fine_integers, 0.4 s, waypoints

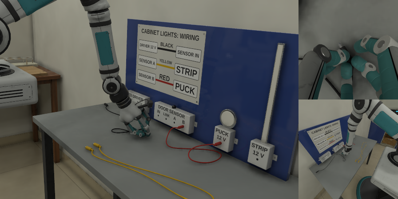R 617 -31 817, 50 -20 -84, -78 31 -54, 7, tips 0 -10 144, 27 -9 147, 10 7 144, -9 8 144, -27 -9 146. Base. Camera -113 -912 1301, 62 73 -29, 77 -64 5
61720,-3108,81705,-15400,22711,-6689,694,0,-1032,14442,2652,-894,14657,958,745,14441,-913,771,14427,-2673,-899,14643,0,0,0

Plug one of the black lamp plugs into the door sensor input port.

61699,-3157,83501,-15391,22715,-6691,0,0,-934,14391,2684,-917,14670,469,668,14259,-394,567,14172,-2702,-896,14648,5,1,1
